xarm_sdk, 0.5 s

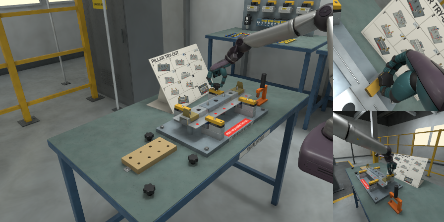R 660 -124 113, 1 -1 -100, 91 41 0, 29, tips 14 24 124, 23 68 125, 6 68 125, -10 43 56, -22 42 51. Base. Camera -56 916 591, 65 -62 -45, -70 -71 -4
arm.set_servo_cartesian([660.1, -123.8, 112.8, 179.9, 0.7, 114.3])
arm.set_gripper_position(254)
arm.move_thumb(13.6, 24.3, 124.0)
arm.move_index(23.3, 67.6, 125.1)
arm.move_middle(5.8, 68.3, 124.9)
arm.move_ring(-9.9, 43.2, 55.8)
arm.move_little(-22.0, 41.7, 51.1)
base.move(0.0, 0.0, 0.0)

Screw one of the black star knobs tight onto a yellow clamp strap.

arm.set_servo_cartesian([660.7, -123.4, 111.6, 179.2, 0.8, 63.0])
arm.set_gripper_position(121)
arm.move_thumb(17.5, 52.0, 114.9)
arm.move_index(21.8, 54.0, 121.2)
arm.move_middle(5.4, 55.2, 120.1)
arm.move_ring(-10.0, 43.5, 55.6)
arm.move_little(-21.4, 41.3, 51.1)
